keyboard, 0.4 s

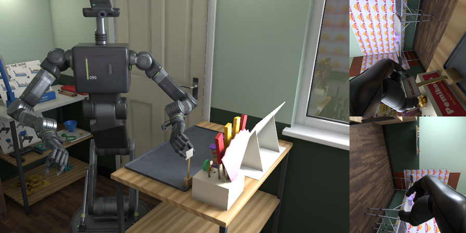R -468 656 1117, -15 67 -73, 93 -15 -33, 22, tips 15 21 125, 15 73 126, 6 43 74, -10 40 66, -21 39 60. L 67 626 1240, 63 65 -42, 55 1 84, 33, tips 16 -13 125, 15 -77 125, 6 -44 65, -10 -41 58, -22 -41 53. Base. Camera 789, 1 35 94, 100 -2 0

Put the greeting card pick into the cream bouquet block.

R> x1 L> r13 x15
